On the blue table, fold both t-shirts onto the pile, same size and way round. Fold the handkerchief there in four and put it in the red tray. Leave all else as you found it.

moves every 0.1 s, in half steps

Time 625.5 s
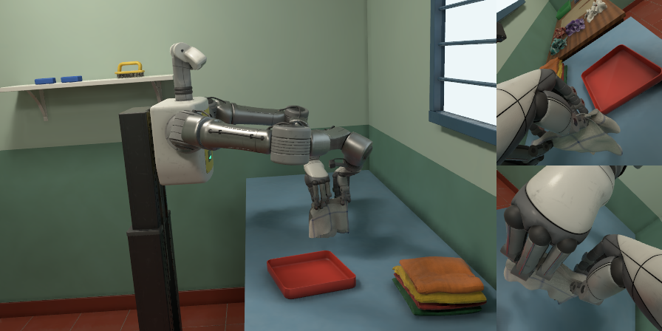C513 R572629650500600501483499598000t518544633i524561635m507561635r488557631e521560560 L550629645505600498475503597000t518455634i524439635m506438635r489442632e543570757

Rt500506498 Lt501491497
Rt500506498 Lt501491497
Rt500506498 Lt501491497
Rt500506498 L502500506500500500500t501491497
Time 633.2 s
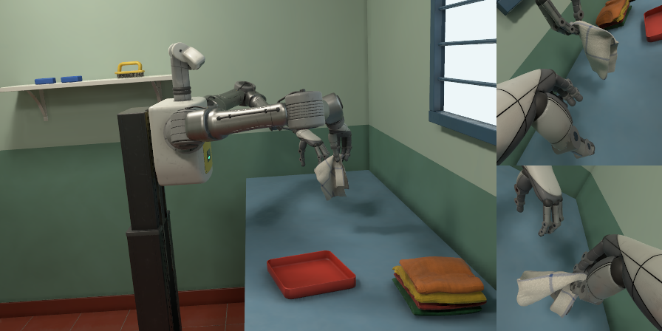C513 R577600689500600500553500585000t518545633i525560635m507561634r488556631e535541584 L558615738500600500423500564073t511494634i525405636m507405635r489404631e491545826

R490488527500522500500t500506498 L503508556500480500500
R490490527500520498500t500506498 L501508556500482500500
R490492527500520498500t500506498 L501510554500482500500
R490492527500522500500t500506498e514498537 L503510550502482500500
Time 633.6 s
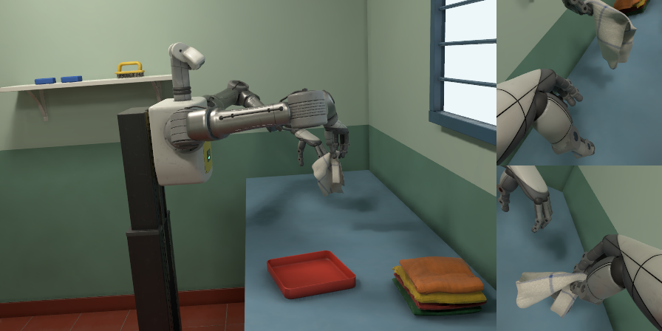C513 R575598696500600500566500575000t518545633i525560635m507561634r488556631e538541589 L559618750500600500415500553073t511494634i525405636m507405635r489404631e482543830

R490494529500522500500t500506498e514494539 L503510550502482500500
R492494530500520500500t500506498 L503510550500482500500
R490494531500520500500t500506498 L503510546500482500500
R490494531500522498500t500506498 L503510544502482498500
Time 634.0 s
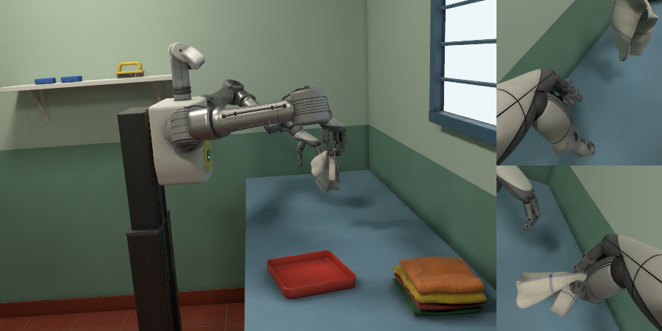C513 R574597702500600500577501564000t518545633i525560635m507561634r488556631e540540597 L560620761499600500409500541073t511494634i525405636m507405635r489404631e477542831

R492496530500524498500t500506498 L504512540502482498500
R492498528500526500500t500506498 L506512538500482500500
R490498529500528500500t500506498 L506512536500482500500
R490498529500528500500t500506498 L506514536500484500500
